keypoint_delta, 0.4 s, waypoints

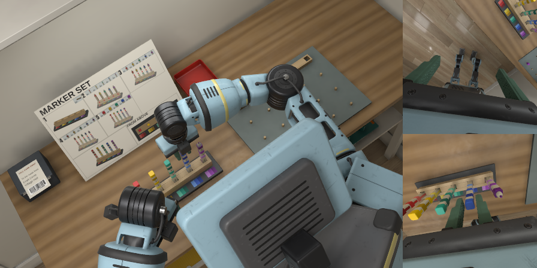R -225 1308 623, -1 100 1, 82 0 57, 24. L -221 1058 301, 0 100 0, 44 0 90, 110. Base. Camera 1481, -11 88 46, 99 13 0

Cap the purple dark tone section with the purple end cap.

R501494500495500495509500505 L501501500500499501500499501 B500500500
